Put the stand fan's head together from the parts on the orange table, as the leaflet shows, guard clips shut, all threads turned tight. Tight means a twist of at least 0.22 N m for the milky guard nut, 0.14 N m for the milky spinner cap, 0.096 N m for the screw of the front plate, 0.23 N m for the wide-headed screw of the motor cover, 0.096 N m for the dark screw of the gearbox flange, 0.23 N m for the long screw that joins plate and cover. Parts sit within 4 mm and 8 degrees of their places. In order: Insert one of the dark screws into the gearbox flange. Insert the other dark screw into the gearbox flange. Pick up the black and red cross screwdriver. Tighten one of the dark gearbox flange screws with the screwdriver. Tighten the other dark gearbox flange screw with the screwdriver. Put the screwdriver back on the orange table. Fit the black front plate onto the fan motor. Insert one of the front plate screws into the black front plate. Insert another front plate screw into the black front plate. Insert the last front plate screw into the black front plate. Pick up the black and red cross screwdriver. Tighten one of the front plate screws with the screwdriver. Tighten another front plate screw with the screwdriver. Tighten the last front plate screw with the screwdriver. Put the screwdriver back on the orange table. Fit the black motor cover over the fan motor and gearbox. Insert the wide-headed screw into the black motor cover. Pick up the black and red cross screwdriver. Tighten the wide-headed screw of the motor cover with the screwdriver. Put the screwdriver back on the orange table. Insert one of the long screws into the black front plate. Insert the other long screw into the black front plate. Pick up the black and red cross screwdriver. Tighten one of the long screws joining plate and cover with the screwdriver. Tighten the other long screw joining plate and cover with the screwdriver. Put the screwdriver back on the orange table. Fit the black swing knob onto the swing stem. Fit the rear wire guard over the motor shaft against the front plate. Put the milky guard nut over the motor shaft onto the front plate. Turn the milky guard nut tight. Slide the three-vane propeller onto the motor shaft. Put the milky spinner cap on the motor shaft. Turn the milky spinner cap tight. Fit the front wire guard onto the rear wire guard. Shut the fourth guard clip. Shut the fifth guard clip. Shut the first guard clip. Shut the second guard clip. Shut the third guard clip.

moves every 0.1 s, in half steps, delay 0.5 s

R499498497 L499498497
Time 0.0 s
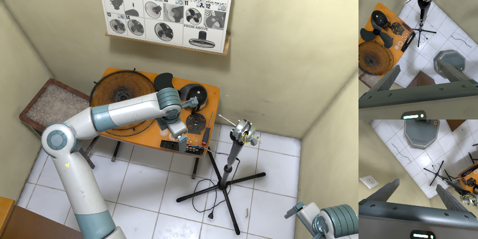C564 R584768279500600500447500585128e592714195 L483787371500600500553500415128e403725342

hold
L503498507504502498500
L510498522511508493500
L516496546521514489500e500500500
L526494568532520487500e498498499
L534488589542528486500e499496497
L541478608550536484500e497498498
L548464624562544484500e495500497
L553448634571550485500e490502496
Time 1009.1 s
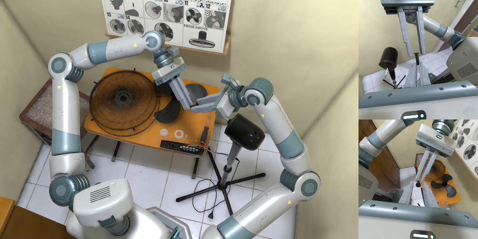C564 R505759388433571522548519586031e587765319 L499766390545558432439465429009e387745420

R499498497500500500500
hold
hold
L499500497500500500517
hold
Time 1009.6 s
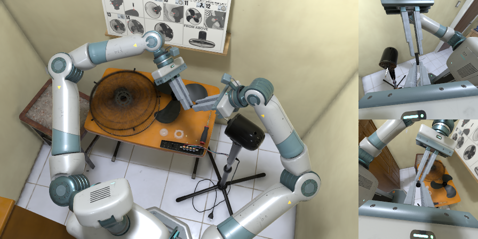C564 R505759388433571522548519586015e587765319 L499766390545558432439465429009e387745420

hold
hold
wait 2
R526518488498506492500 L506506518511502505500
R555540480497514482500 L517518537523504512500
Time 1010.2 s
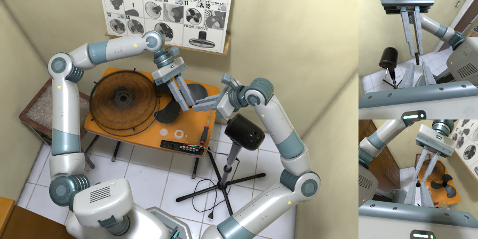C564 R505759388433571522548519586015e587765319 L499766390545558432439465429026e387745420

R587552486496522469500 L544546546536506518500
R605554497493530458500 L570574539546508524500
R620552509490532451500 L585594534553510528500
R628552509489530446500 L590602533557510529500
R640552502487524445500 L589604534557510529500
R648554489484518446500e506456468 L588602533559510527500
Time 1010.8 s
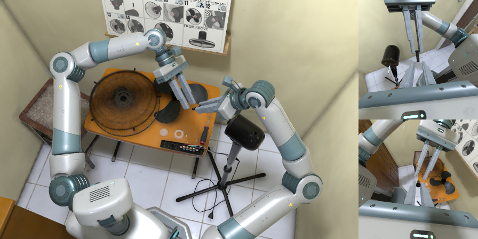C564 R511764386440576525554516582015e590765314 L501769394541566437439469427026e392742419

R653552473478510448500e507442455 L588600533559512527500
R655550460473502453500e506430445 L586598532559512527500
R652548446466496460500e501426449 L578598530553512524500
R641550440462492467500e496430457 L564600526547510520500
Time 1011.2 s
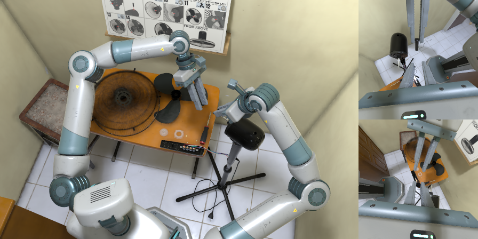C564 R531772388466590528569504572015e592759310 L515784400527586457439481424026e414736415

R608558447467492477500e496452469 L543598518532508513500
R570562463476494485500e500482481 L522592509
R534548479 L510564504509502501500
hold
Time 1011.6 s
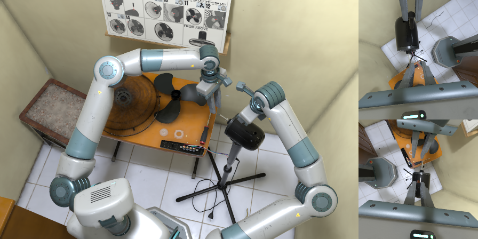C564 R555781383492598516571495570015e593750302 L529800405511598484435494424026e437734405

R500510496 L499512497
hold
hold
hold
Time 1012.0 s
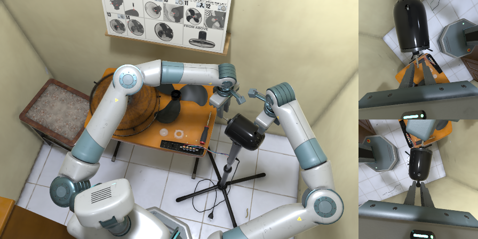C564 R570790376501600500568499573015e593744297 L535815407504600497433501426026e447738402

R497498501498500499500
hold
L496498500
L494498501
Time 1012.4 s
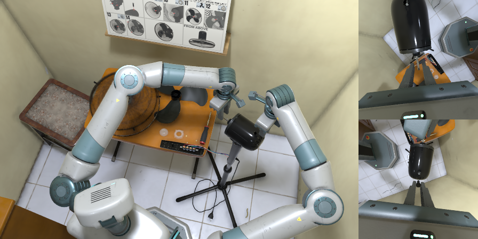C564 R570792376502600500568499573015e593745297 L535816407505600498433502426026e447738402

hold
L496498500
hold
hold
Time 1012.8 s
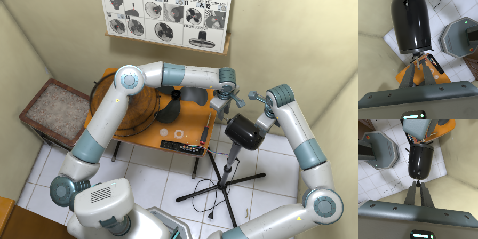C564 R570792376502600499568499573015e593745297 L535816407505600497433502426026e447739402

L498512499
L498528499
L500542500
L500544500
L500534500
hold
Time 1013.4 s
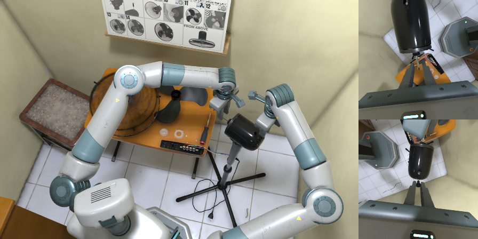C564 R570792376502600499568499573015e593745297 L535816407505600497433502426026e447739402

hold
L497500498
hold
L497498498498498499500
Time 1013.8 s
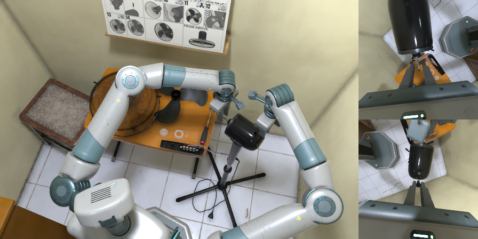C564 R570792376502600499568499573015e593745297 L535823408505600497433501426026e448742403

hold
hold
L498498499500500500474
hold
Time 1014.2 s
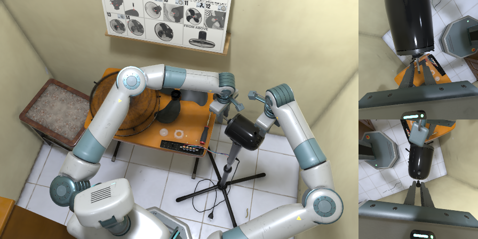C564 R570792376502600499568499573015e593745297 L535824408505600497433502426026e448742404

hold
hold
hold
hold
R491506504
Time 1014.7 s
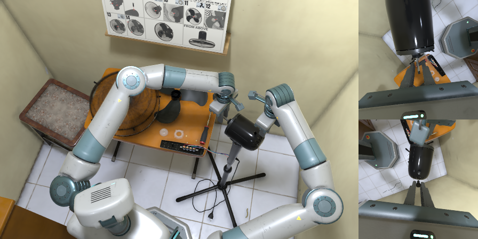C564 R570792376502600499568499573015e593745297 L535824408505600497433501425007e448743404

R485514509501498498500
R479522515501496498500
R476522516
R481516512
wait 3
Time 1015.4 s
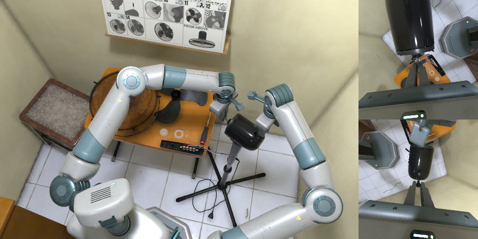C564 R569793377502600499568499574015e593745298 L535824408505600497433501426007e448743404

hold
hold
hold
R496498500
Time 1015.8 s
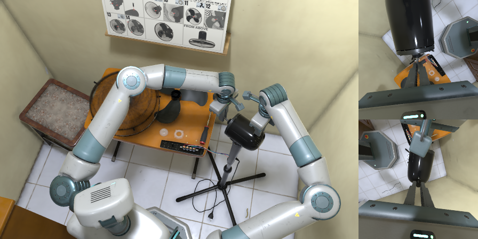C564 R567796379503600499567499574015e592746300 L536824408505600497433501426007e448743404

hold
hold
R492498505502500501500
R489498507502498504500
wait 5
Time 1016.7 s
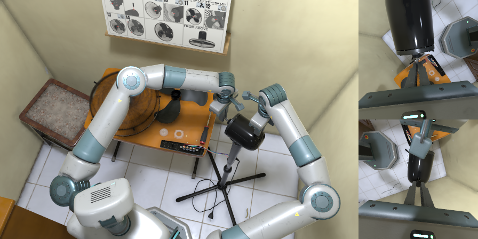C564 R566796379502600500567499575015e592746300 L536824408505600497433501426007e448743404

R498500499
hold
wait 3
R498502496
R498504496
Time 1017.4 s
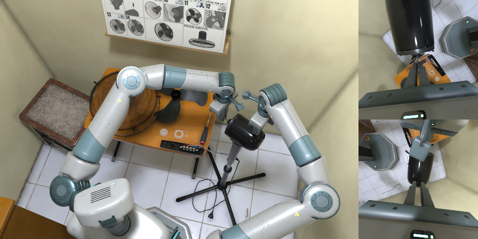C564 R566796380501600501566499575015e592747301 L536824408505600497433501426007e448743404

hold
hold
hold
hold
R498502499
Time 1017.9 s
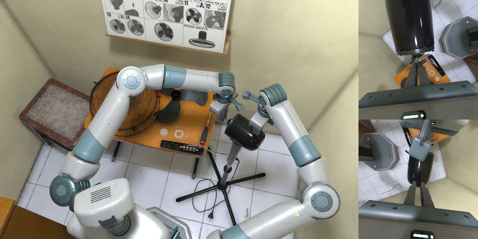C564 R566797380501600501566499575015e592747300 L536824408505600497433501426007e448743404

R497506501
R497510501
R497510501
R497508498
R497504498
hold
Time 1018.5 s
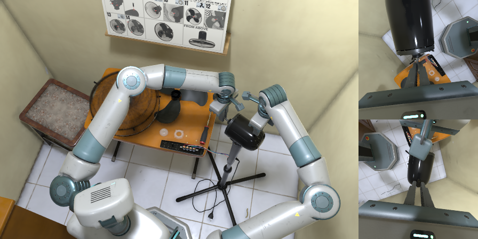C564 R566798380501600501566499575015e593747300 L536824408505600497433501426007e448743404

hold
hold
R497504501
R497510501
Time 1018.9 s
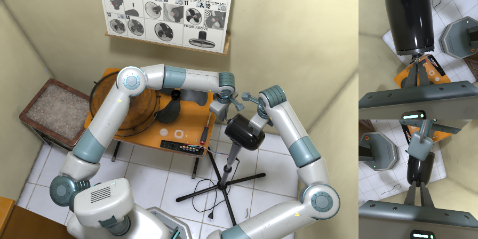C564 R566799380501600500566499575015e593748300 L536824408505600497433501426007e448743404

R497516501
R498518499
R498518499
R498518499
hold
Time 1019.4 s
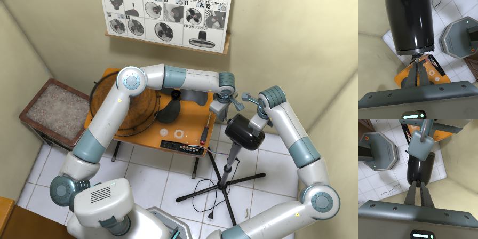C564 R566800380501600501566499575015e593749300 L536824408505600497433501426007e448743404

hold
R498510499
hold
hold
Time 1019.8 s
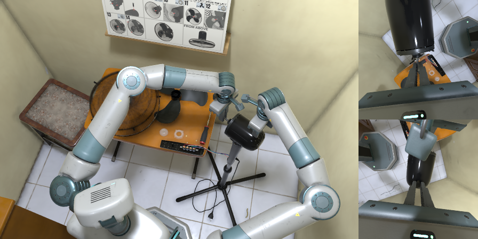C564 R566802380501600501566499575015e593750300 L535824407505600497433501426007e448743404

hold
R498510499
R498516499
hold
